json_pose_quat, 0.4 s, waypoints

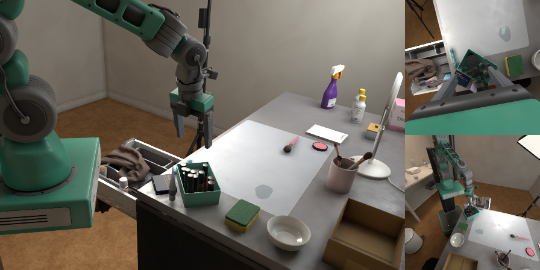R 448 126 918, 15 15 -98, 71 -71 0, 86. Camera 278 -704 1358, 20 87 -45, 98 -19 7
{"arm": {"position": [0.448, 0.126, 0.918], "rotation": [0.043, -0.919, -0.381, -0.097], "gripper": 0.086}}

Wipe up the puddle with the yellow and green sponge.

{"arm": {"position": [0.528, 0.003, 0.896], "rotation": [0.061, -0.911, -0.379, -0.151]}}
